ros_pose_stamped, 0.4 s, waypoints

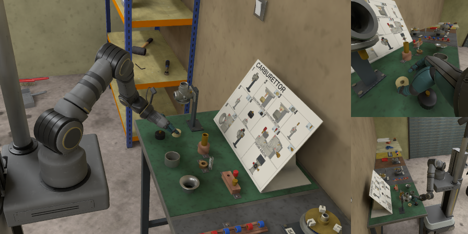R 479 257 37, 70 15 -69, 21 -98 0, 30, tips 13 10 105, 13 69 106, 5 36 62. Base. Camera 89 -865 903, 27 78 -56, 95 -29 6
pose: {position: {x: 0.4794, y: 0.2569, z: 0.0367}, orientation: {x: -0.915, y: -0.097, z: -0.389, w: 0.040}}
gripper: {position: 0.0299}
thumb: {thumb_x: 0.0126, thumb_y: 0.0099, thumb_z: 0.1048}
index: {index_x: 0.0125, index_y: 0.0686, index_z: 0.1056}
middle: {middle_x: 0.0049, middle_y: 0.0363, middle_z: 0.0624}
base: {forward: 0.0000, left: 0.0000, turn_left: 0.000}

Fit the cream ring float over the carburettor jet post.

pose: {position: {x: 0.4895, y: 0.2594, z: 0.0127}, orientation: {x: -0.916, y: -0.095, z: -0.389, w: 0.039}}
gripper: {position: 0.0209}
thumb: {thumb_x: 0.0126, thumb_y: 0.0169, thumb_z: 0.1048}
index: {index_x: 0.0125, index_y: 0.0636, index_z: 0.1056}
